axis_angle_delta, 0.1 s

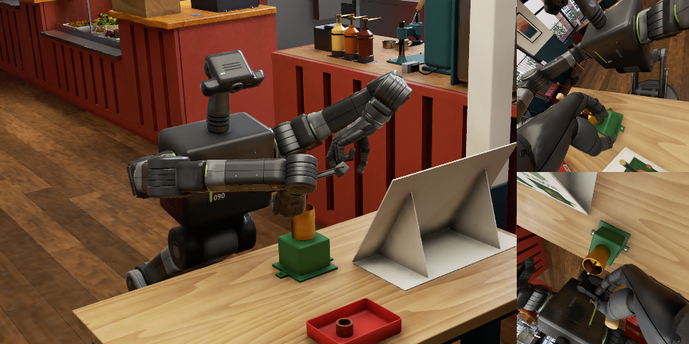R 413 -31 1064, -96 30 0, 2 5 -100, 2, tips 15 38 124, 24 55 125, 6 54 125, -10 43 56, -22 42 51. L 423 162 1074, 0 0 -100, 67 75 0, 34, tips 15 -22 124, 24 -71 126, 6 -71 125, -10 -40 66, -21 -39 60. Base. Camera 1904 -1037 1736, -80 50 -33, 55 84 -6

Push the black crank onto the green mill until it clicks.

right position: -0.1 0.7 -1.0; rotation: 0.42 0.89 0.16 1.3; gripper: 0.0; thumb: 0.1 1.1 -0.4; index: -0.1 -0.5 -0.2; middle: 0.0 -0.6 -0.3; ring: 0.0 -0.1 0.0; little: 0.0 0.0 0.0
left position: 0.0 0.0 0.0; gripper: 3.4; thumb: 0.0 0.0 0.0; index: 0.0 0.1 0.0; middle: 0.0 0.0 0.0; ring: 0.0 0.0 0.0; little: 0.1 0.0 -0.1
base: 0.0 0.0 0.0
